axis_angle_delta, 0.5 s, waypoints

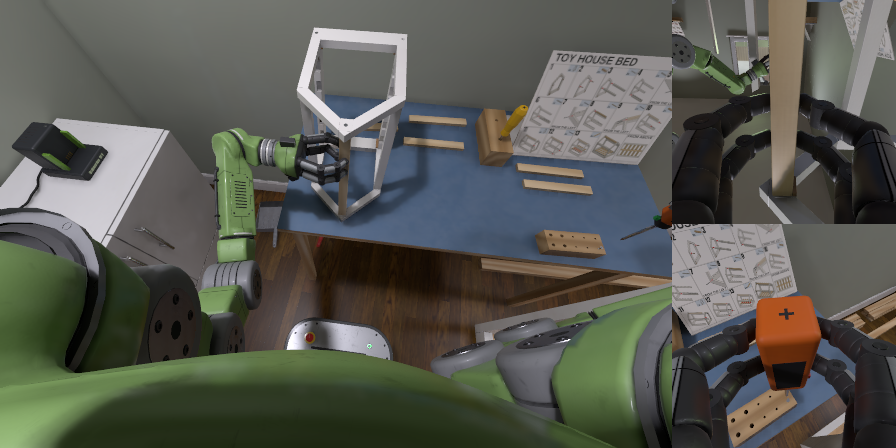R 441 -665 286, 77 -43 -46, -49 -87 0, 34, tips 19 -24 144, 18 27 146, -18 28 146, -18 -23 144. L 479 41 255, -1 -100 0, 100 -1 0, 14, tips 19 15 145, 18 -15 145, -18 -15 145, -18 15 145. Base. Camera 94 6 728, 43 6 -90, 13 -99 0

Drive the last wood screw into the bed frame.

right position: -0.2 -0.5 -4.4; rotation: 0.00 0.00 -1.00 1.8; gripper: 2.0; thumb: 0.0 3.7 -2.0; index: 0.0 -5.4 -3.5; middle: 0.0 -5.4 -3.5; ring: 0.0 4.9 -3.3
left position: 0.0 0.0 0.0; rotation: -0.28 0.63 -0.72 0.3; gripper: 0.0; thumb: 0.0 -3.4 -2.1; index: -0.1 4.9 -4.3; middle: 0.0 5.0 -4.4; ring: -0.1 -4.7 -3.5
base: 0.0 0.0 0.0
